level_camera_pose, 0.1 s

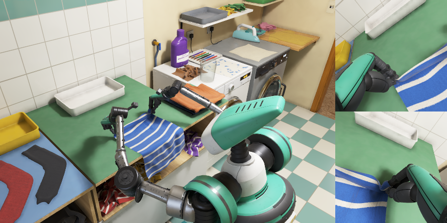R -85 875 1315, -24 95 -17, -70 -5 71, 0, tips 18 47 123, 26 53 126, 5 40 121, -10 43 56, -22 42 51. L -268 872 1130, 4 99 11, 70 6 -72, 0, tips 14 -43 124, 25 -49 125, 6 -49 125, -10 -43 56, -22 -42 51. Base. Camera 1791, 0 55 83, 100 0 0
R479719579476595483430495571000t500500500i500500500m500500500r500500500l500500500 L433718533504599511570506428000t500500500i500500500m500500500r500500500l500500500 B500500500

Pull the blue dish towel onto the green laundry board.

R479719579476595482430495571000t504539474i489474486m498486490r499500499l501499501 L433718532t508458472i491522488m498520486l501501501
